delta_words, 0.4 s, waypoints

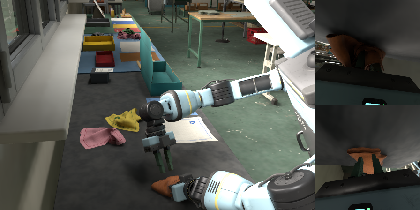R 42 654 955, 27 86 -44, 79 6 60, 26. L 72 688 899, -37 50 78, -90 2 -44, 15. Base. Camera 710, 1 40 92, 100 -2 0

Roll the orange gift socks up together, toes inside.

R left 1 up 15 away 6 tipaway 3 ccw 15 tipleft 6 open 7 L right 0 close 1 B500500500
